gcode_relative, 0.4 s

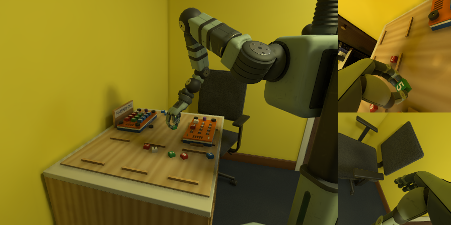R 460 -249 245, 0 0 -100, 100 -10 0, 81, tips 13 -10 103, 18 89 104, 3 90 105, -11 90 102. L 347 379 80, 2 0 -100, 39 -92 1, 17, tips 13 -25 104, 20 -54 105, 5 -55 105, -9 -36 48. Base. Camera -449 585 433, 92 -21 -33, -23 -97 0

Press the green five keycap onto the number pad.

T1 G91 G1 X-0.3 Y-0.2 Z0.1
T2 G91 G1 X4.6 Y-97.6 Z14.3 A-0.2 B0.3 C26.5 S2.7
